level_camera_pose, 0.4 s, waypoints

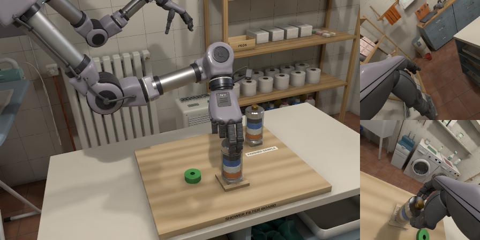R 104 439 689, 1 100 0, 6 0 -100, 54, tips 14 11 124, 24 81 126, 5 80 126, -12 43 56, -28 40 51. L -28 298 1461, 0 100 0, -96 0 -28, 96, tips 15 12 123, 26 -105 124, 5 -106 125, -16 -106 122, -40 -102 103. Base. Camera 593, -4 47 88, 100 8 0
R526610422501600500506500400054t500500500i500500500m500500500r500500500l500500500 L493574615500600500404500472096t500500500i500500500m500500500r500500500l500500500 B500500500

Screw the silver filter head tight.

R526610422500600500563500423059t500498500i500503500m500503500
